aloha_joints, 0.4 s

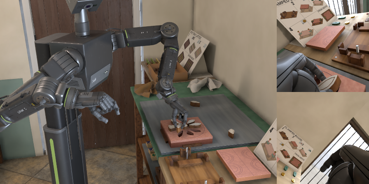R joints -46 56 73 120 108 -53 -26, 390 -451 368, 54 20 -82, 77 28 57, 19, tips 12 17 104, 13 62 105, 5 36 62, -8 34 55, -18 33 50. L joints 99 29 -137 116 18 -42 135, 480 53 92, -1 -34 -94, -100 5 0, 7, tips 13 -26 104, 14 -54 105, 6 -38 52, -9 -36 47, -18 -35 43. Torso joints 788. Base. Camera 803 -1265 811, -34 86 -38, 93 35 -3
[1.734, 0.512, -2.391, 2.017, 0.318, -0.734, 2.358, 0.08, 0.013, -0.026, 0.104, 0.014, -0.054, 0.105, 0.006, -0.038, 0.052, -0.009, -0.036, 0.047, -0.018, -0.035, 0.043, -0.803, 0.981, 1.281, 2.092, 1.882, -0.919, -0.451, 0.24, 0.012, 0.017, 0.104, 0.013, 0.062, 0.105, 0.005, 0.036, 0.062, -0.008, 0.034, 0.055, -0.018, 0.033, 0.050, 0.788, 0.000, 0.000, 0.000]

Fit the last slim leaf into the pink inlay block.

[1.659, 0.539, -2.347, 1.979, 0.310, -0.751, 2.318, 0.00, 0.015, -0.036, 0.101, 0.015, -0.044, 0.102, 0.006, -0.038, 0.052, -0.009, -0.035, 0.047, -0.018, -0.035, 0.043, -0.803, 0.980, 1.280, 2.092, 1.882, -0.918, -0.453, 0.24, 0.013, 0.017, 0.104, 0.012, 0.062, 0.105, 0.005, 0.036, 0.062, -0.008, 0.034, 0.055, -0.018, 0.033, 0.050, 0.788, 0.000, 0.000, 0.000]
